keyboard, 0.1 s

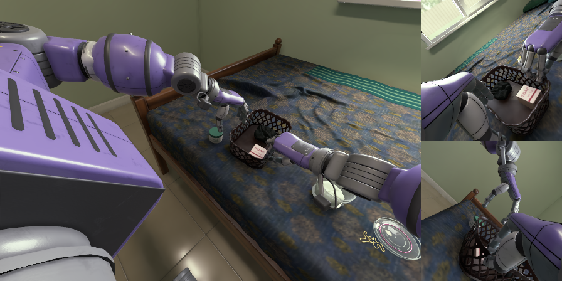R 181 386 308, -14 87 47, -60 -45 66, 0, tips 15 36 125, 21 50 126, 4 52 124, -12 55 122. L 70 340 402, 13 99 3, -89 13 -43, 68, tips 15 -5 125, 21 -88 126, 4 -88 126, -12 -89 122. Camera 460, 0 72 69, 100 0 0

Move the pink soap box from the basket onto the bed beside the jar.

R> x1 L> d11 s4 k3 q3 j1
